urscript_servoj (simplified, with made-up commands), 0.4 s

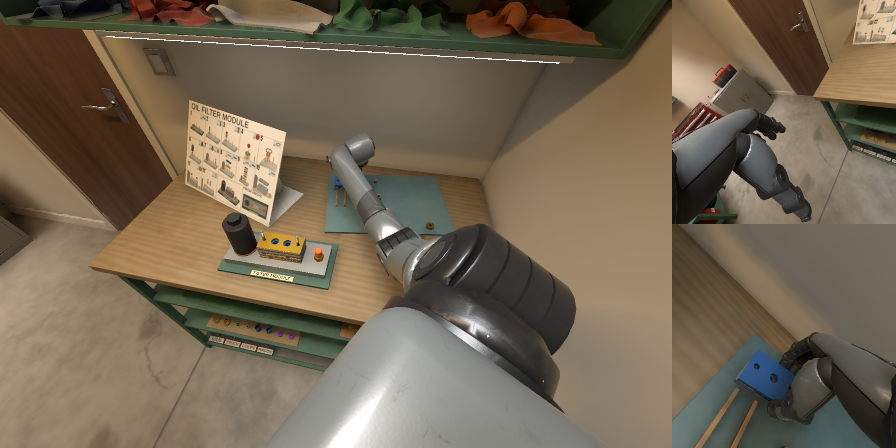R joints 21 31 23 66 3 -64 27, 560 -647 39, 0 1 -100, 65 -76 0, 48, tips 16 15 123, 27 80 125, 6 80 124, -13 41 58. L joints 20 47 -6 128 39 -97 36, 542 272 254, 0 0 -100, -100 0 0, 96, tips 17 13 122, 29 -106 123, 6 -107 125, -18 -107 121. Torso joints 730. Base. Head -48 48. Camera 103 -59 623, 45 -50 -74, -74 -67 0
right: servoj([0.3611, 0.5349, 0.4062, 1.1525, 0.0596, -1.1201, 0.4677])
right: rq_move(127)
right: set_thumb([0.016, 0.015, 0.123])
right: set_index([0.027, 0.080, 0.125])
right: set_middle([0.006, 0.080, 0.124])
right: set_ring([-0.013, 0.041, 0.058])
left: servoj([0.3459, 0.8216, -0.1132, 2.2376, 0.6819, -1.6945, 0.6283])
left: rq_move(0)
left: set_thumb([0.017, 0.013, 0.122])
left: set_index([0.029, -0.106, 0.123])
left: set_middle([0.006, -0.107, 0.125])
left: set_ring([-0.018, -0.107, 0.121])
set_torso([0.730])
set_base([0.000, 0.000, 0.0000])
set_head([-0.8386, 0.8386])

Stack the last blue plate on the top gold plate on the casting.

right: servoj([0.2742, 0.4058, 0.3828, 1.4905, -0.0574, -1.3342, 0.5669])
right: rq_move(166)
right: set_thumb([0.019, 0.039, 0.119])
right: set_index([0.026, 0.066, 0.123])
right: set_middle([0.006, 0.069, 0.121])
right: set_ring([-0.013, 0.042, 0.057])
set_base([0.000, 0.000, -0.0002])
